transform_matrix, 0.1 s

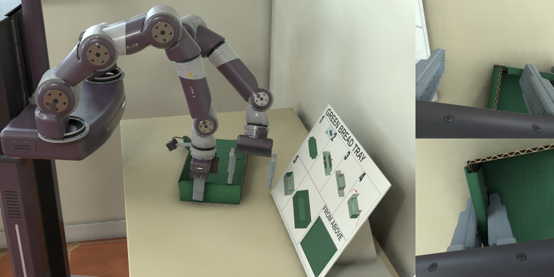R 398 -124 26, -10 -1 -100, 1 100 -1, 14. L 537 -119 69, -8 -48 -87, -100 1 9, 94. Base. Camera 634 -1638 980, -12 88 -46, 99 13 -1
right matrix: -0.995 0.008 -0.096 0.398 0.009 1.000 -0.012 -0.124 0.096 -0.013 -0.995 0.026; gripper: 0.014
left matrix: 0.031 -0.996 -0.083 0.537 -0.875 0.013 -0.485 -0.119 0.484 0.088 -0.871 0.069; gripper: 0.094
base: 0.000 0.000 0.000

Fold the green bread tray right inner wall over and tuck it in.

right matrix: -0.995 0.007 -0.097 0.398 0.008 1.000 -0.012 -0.124 0.097 -0.013 -0.995 0.025; gripper: 0.012
left matrix: 0.014 -0.999 -0.051 0.537 -0.882 0.012 -0.471 -0.120 0.471 0.052 -0.880 0.054
